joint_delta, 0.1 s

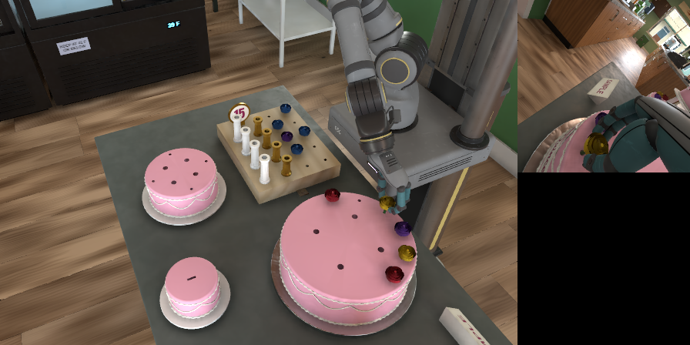R joints -127 -38 -83 138 -21 24 -37, 258 263 898, 0 0 -100, -4 100 0, 23, tips 12 20 104, 20 55 105, 5 57 105. Torso joints 501. Base. Camera 733 697 1571, -29 -65 -70, -91 42 -2

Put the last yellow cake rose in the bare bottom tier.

R481501474503495484496485t502516496i499492498m500493498
